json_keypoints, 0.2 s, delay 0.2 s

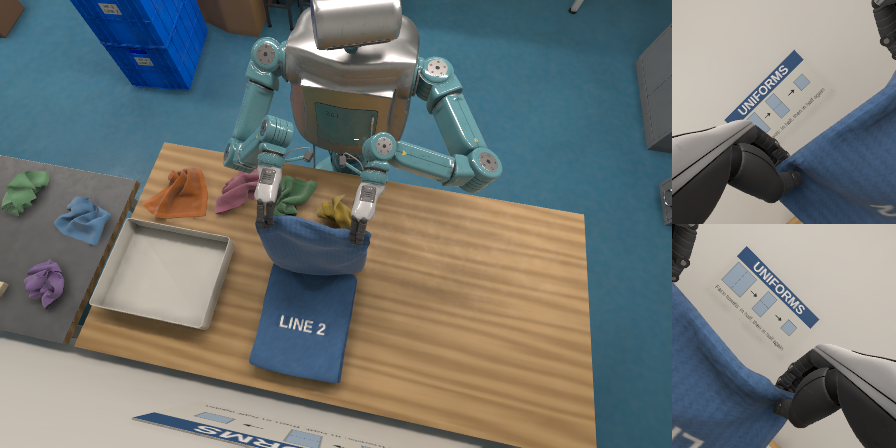R 570 -125 1132, 53 -1 -85, 85 -2 53, 3, tips 9 40 123, 22 55 125, 6 60 127. L 574 100 1134, 53 -1 -85, -85 2 -53, 3, tips 22 -38 123, 22 -58 126, 6 -55 125. Base. Camera 878 111 1982, -36 -7 -93, -18 98 -1
{"right": {"points": [507.1, -123.3, 1234.1, 560.6, -124.6, 1126.0, 580.1, -125.0, 1138.1], "thumb": [9.4, 39.6, 122.7], "index": [22.1, 54.7, 125.0], "middle": [5.6, 60.3, 126.6]}, "left": {"points": [511.2, 100.9, 1235.8, 564.5, 100.3, 1127.7, 584.1, 99.9, 1139.8], "thumb": [21.6, -38.4, 123.1], "index": [21.8, -58.0, 126.2], "middle": [6.2, -54.9, 125.1]}, "base": [0.0, 0.0, 0.000]}

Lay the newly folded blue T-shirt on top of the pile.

{"right": {"points": [539.8, -124.5, 1208.0, 594.3, -125.6, 1100.6, 611.3, -125.9, 1111.1], "thumb": [20.2, 76.4, 102.6], "index": [18.7, 29.2, 110.8], "middle": [5.0, 42.1, 117.4]}, "left": {"points": [542.8, 100.6, 1209.1, 597.5, 99.8, 1101.8, 614.6, 99.5, 1112.5], "thumb": [20.7, -75.2, 102.1], "index": [18.5, -28.0, 110.5], "middle": [4.4, -42.6, 117.7]}}
